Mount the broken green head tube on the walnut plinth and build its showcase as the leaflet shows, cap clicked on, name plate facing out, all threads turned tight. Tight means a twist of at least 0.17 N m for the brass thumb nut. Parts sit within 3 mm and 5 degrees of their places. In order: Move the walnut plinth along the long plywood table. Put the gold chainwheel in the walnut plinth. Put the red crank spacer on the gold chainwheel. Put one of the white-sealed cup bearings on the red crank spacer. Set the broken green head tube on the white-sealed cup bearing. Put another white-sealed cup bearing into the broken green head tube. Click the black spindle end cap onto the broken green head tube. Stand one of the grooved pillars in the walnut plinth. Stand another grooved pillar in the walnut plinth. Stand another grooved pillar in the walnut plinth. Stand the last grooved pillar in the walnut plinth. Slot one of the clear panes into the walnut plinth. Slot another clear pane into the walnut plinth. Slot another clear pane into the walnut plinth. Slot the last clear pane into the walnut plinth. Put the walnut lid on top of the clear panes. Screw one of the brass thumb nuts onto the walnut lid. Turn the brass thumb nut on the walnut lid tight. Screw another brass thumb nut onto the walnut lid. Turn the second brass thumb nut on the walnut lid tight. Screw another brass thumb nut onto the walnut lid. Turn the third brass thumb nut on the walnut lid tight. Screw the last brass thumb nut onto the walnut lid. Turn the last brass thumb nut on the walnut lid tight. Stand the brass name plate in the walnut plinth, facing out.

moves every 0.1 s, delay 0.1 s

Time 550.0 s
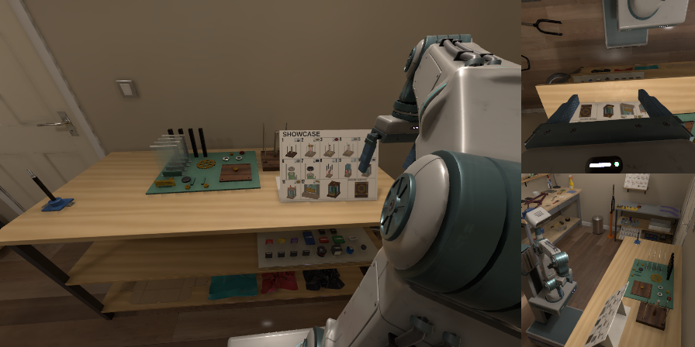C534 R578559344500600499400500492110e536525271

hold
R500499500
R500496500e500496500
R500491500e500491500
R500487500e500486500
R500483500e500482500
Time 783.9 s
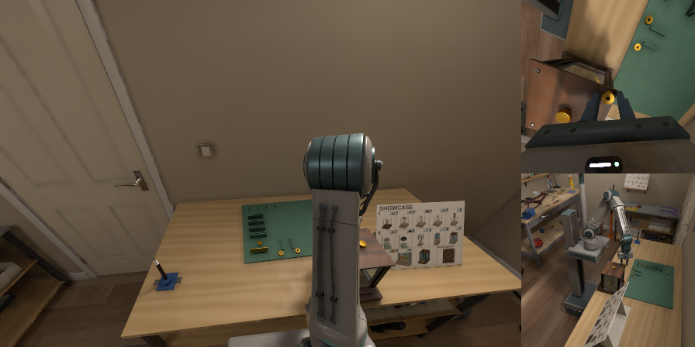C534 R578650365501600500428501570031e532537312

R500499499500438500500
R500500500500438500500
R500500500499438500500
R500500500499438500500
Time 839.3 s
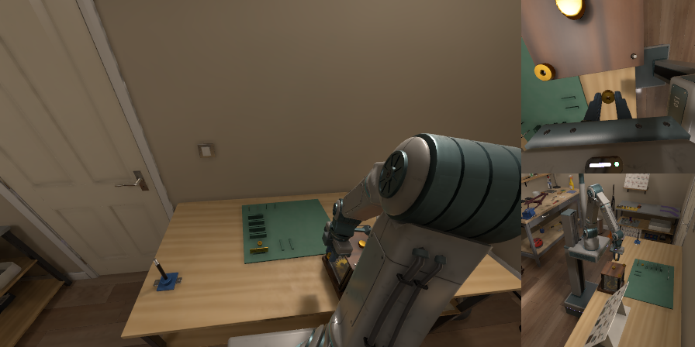C534 R566652342500600499517499401024e545527285

R525476481500463500500
R526478480500464500500
R523486483500471500500
R517494487500480500500
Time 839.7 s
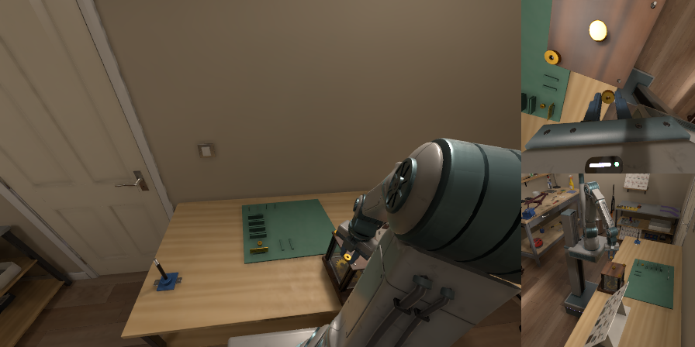C534 R576642334500600500563500422024e541526277

R509500493500489499500
hold
R500501500
R500501500
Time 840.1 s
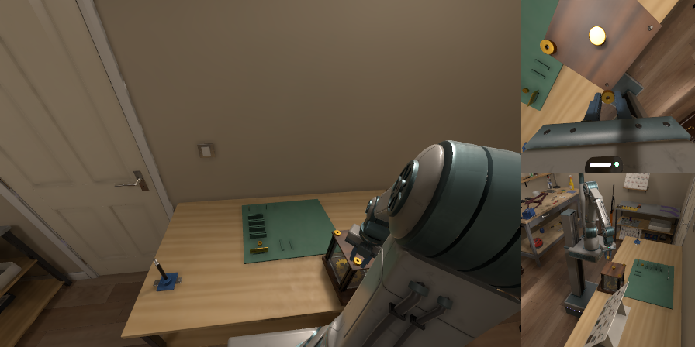C534 R579642331500600500573499432024e541526277

hold
hold
R503508504
R505515508
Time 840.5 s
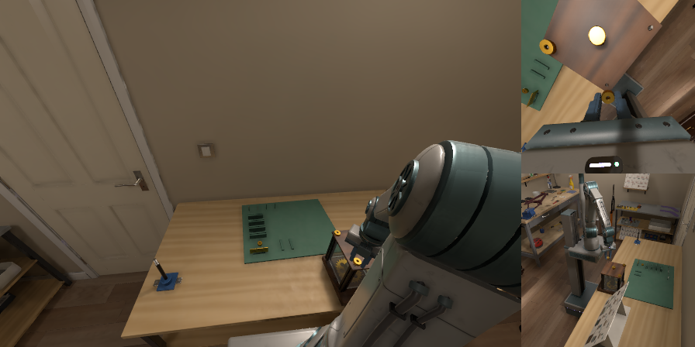C534 R579643331501600500573499432024e542526278

R505515507
R502509503
R500505500500500500500
R500504500
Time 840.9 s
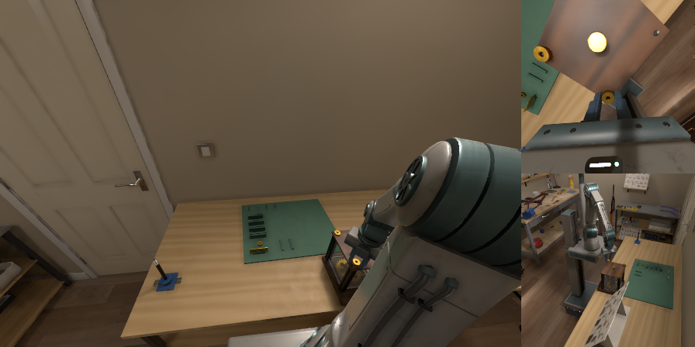C534 R581648333500600499573499432024e547527281

R501503501
R500502501500504500500
R500501501500524500500
R500501501500547500500
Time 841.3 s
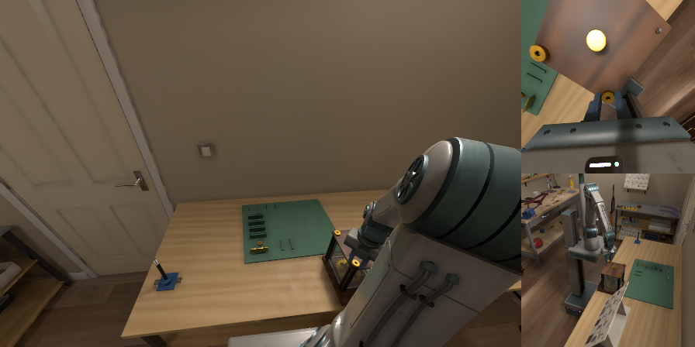C534 R581649333500600499569499428024e548527282

R500501501500560499500
R500501501500562499500
R500501501500562499500
R500501501500563500500
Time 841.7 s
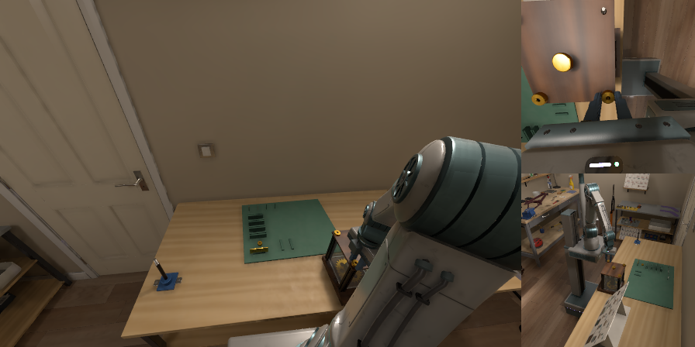C534 R581649333500600499494499400024e546527283

R501501501500563500500
R501500501500559500500
R501498500500538500500
R500495500500515500500
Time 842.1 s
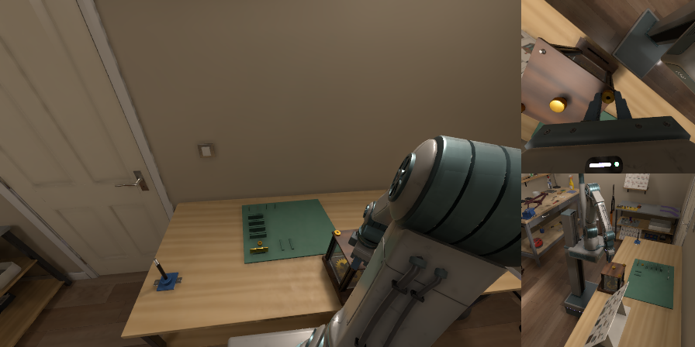C534 R581649333500600499421499438024e545527283

hold
hold
R500498500500524500500
R500500500500547500500
